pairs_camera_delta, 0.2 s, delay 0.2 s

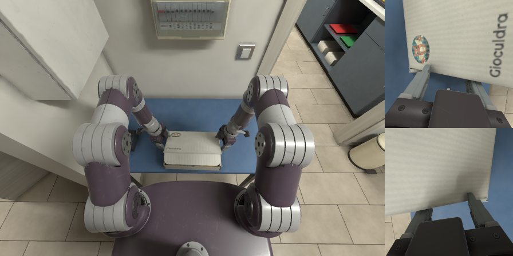R 151 83 899, -24 50 83, -17 -87 47, 72. L -147 76 902, 25 51 82, -21 86 -47, 72. Base. Head 0 58. Camera 915, 0 -53 -85

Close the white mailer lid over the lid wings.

R: position x=+0 y=+4 z=+6 rotation rx=-0.1 ry=-0.1 rz=-0.1 grip=-3 | L: position x=+0 y=+3 z=+6 rotation rx=+0.0 ry=+0.3 rz=+0.6 grip=-2 | base forward=+0 left=+0 turn_left=+0.0
